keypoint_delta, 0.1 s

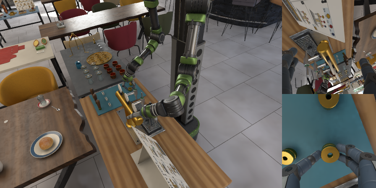R -181 973 1200, 3 100 1, 100 -3 5, 29, tips 0 -22 144, 12 23 146, -12 23 146. L -52 710 614, -37 84 40, -93 -35 -11, 126, tips 0 75 146, 12 -74 147, -12 -74 147. Base. Camera 1003, -5 66 75, 100 8 0

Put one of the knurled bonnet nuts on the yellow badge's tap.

R501452494516501497486501503t500514495i500488496m500489496 L500500500t500500499i500500500m500499500 B500500500
